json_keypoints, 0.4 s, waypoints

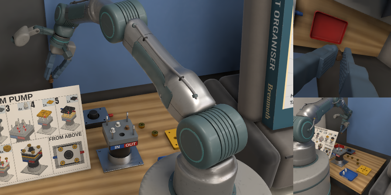R 722 339 222, -5 35 -94, -8 93 35, 10. Base. Camera -619 366 1086, 77 -24 -59, -26 -96 5
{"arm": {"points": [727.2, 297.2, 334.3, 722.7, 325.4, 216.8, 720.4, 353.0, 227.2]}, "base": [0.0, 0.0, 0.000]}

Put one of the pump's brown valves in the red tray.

{"arm": {"points": [728.5, 299.8, 198.2, 726.3, 329.2, 81.0, 724.5, 354.9, 90.8]}, "base": [-0.1, 0.1, 0.000]}
